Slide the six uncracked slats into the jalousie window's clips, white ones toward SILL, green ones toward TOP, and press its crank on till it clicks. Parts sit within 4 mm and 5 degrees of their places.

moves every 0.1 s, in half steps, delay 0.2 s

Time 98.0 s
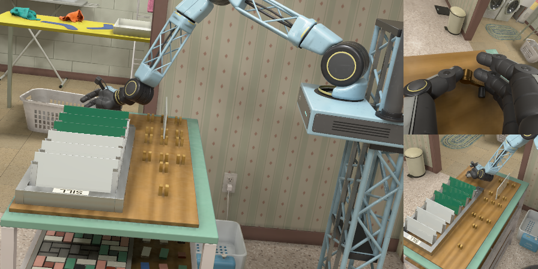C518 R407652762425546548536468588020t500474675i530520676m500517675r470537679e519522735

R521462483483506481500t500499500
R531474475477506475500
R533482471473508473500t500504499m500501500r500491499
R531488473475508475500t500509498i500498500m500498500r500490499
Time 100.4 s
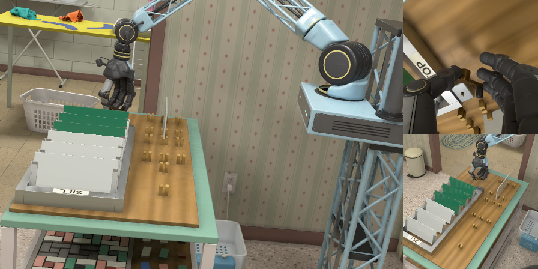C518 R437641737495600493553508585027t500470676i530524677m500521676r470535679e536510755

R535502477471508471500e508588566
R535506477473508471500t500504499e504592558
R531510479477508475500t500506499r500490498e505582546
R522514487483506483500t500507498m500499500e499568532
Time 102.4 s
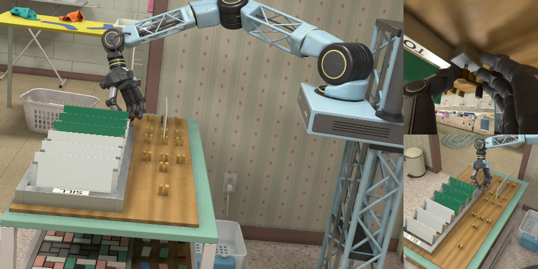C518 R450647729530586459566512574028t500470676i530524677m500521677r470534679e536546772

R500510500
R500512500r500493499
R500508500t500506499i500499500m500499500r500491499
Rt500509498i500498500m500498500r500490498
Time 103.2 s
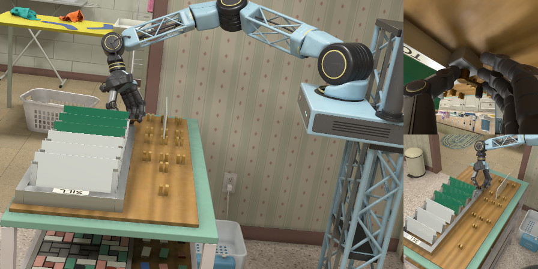C518 R450650729530586459566512574028t500470676i530524677m500522677r470534679e535547772

R500502500t500501500i500501500m500501500r500499500
Rt500499500r500500499
Rr500500499
R500498500t500498500i500501500m500501500r500500499
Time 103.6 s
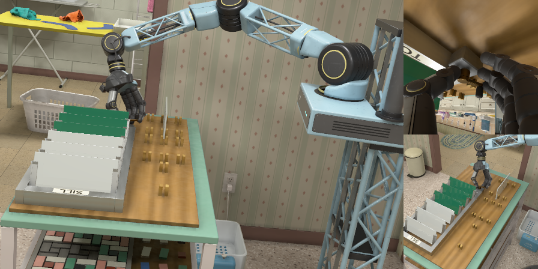C518 R450650729530586459566513574030t500469676i530525677m500522677r470536679e535548772

R500486500i500502500m500502500r500501500
R502472500t500495500i500505500m500505500r500504500
R506462502t500492500i500510500m500511500r500506500
R514464508i500510501m500513501r500506500
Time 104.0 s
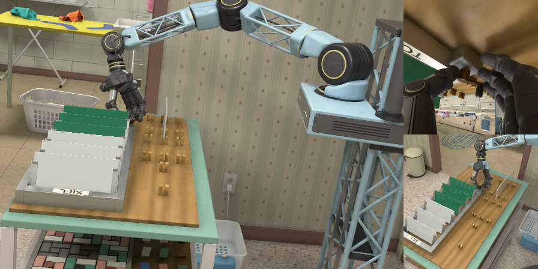C518 R450647729530586459566513574034t500467676i530527677m500524677r470537678e536546772

R526478515i500508501r500502500
R533492519r500499500
R529504517i500502500r500498500
R518510511r500497500
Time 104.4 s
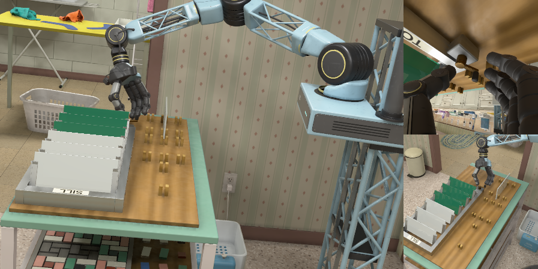C518 R455643731530586459566512574052t500461676i530537678m500536678r470541678e540541776

R508516504r500497500
R502518502
R500520500
R500522500
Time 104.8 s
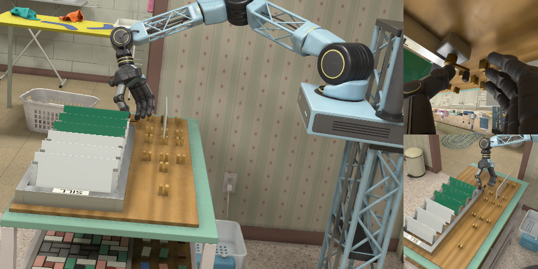C518 R457645733530586459565513574053t500460676i530537678m500537678r470538678e542542777

R500520500
hold
R500518500506500496500
hold
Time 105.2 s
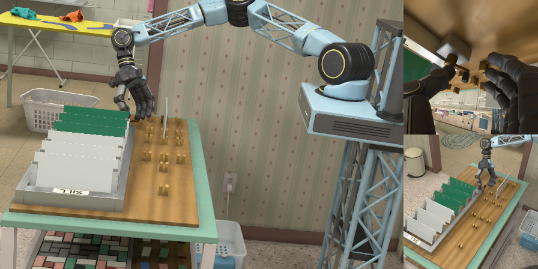C518 R457645733529586457565515574053t500460675i530537678m500537678r470538678e543543778

Rt500499501i500501500m500502500r500501500
R500506500t500495501i500505500m500505500r500504500
R500490500t500490501i500508500m500509500r500508500
R498462500t500485501i500511500m500511500r500510500
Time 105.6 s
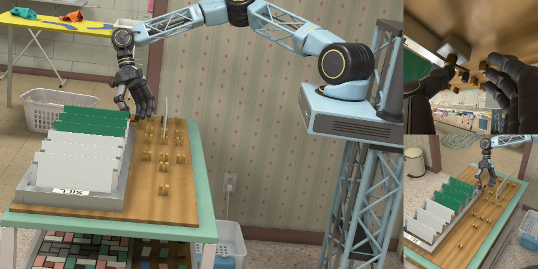C518 R457645733529586458565515575056t500459675i530538678m500538678r470539678e543543778

R496430502t500485500i500512500m500512500r500511500
R492408510i500511500m500511500r500511500
R487400518
R483402521
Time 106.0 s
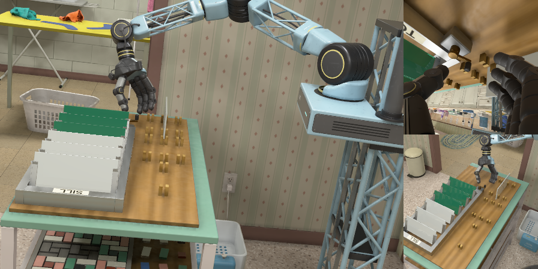C518 R456633734530586460565512575083t500445676i530551678m500552679r470551679e544536777

R485412520t500499500
R487434516
R492456510
R496476504
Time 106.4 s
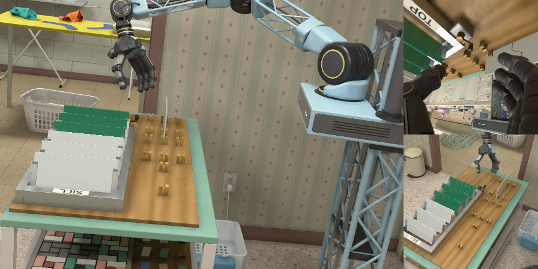C518 R453616738530586460565512575089t500442676i530555678m500555678r470555679e544529775

hold
R500500500
hold
hold
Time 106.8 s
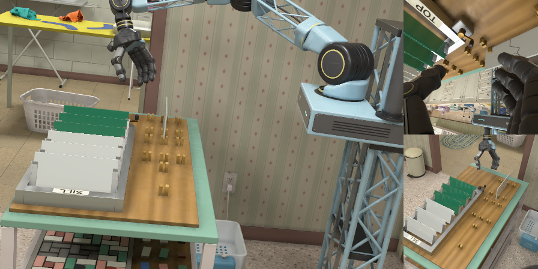C518 R453613738530586460565512575089t500442676i530555678m500555678r470555679e544528774

R500500500
hold
hold
hold
